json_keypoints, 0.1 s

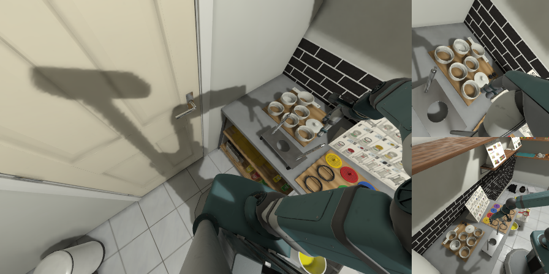R 430 -128 1133, -20 8 -98, 91 -36 -21, 96, tips 15 -12 123, 21 106 124, 4 106 125. Base. Head 22 63. Camera -1 196 1592, 42 17 -89, 37 -93 0
{"arm": {"points": [454.0, -137.8, 1250.1, 377.5, -107.4, 1145.2, 483.0, -149.0, 1120.5], "thumb": [15.0, -12.1, 123.1], "index": [21.2, 105.7, 124.2], "middle": [4.1, 106.4, 125.3]}, "base": [0.0, 0.0, 0.000], "head": [0.376, 1.099]}

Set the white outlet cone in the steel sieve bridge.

{"arm": {"points": [454.1, -137.5, 1241.8, 377.6, -107.3, 1137.0, 482.9, -149.1, 1112.2], "thumb": [15.0, -12.0, 123.1], "index": [21.2, 105.6, 124.3], "middle": [4.0, 106.3, 125.3]}}
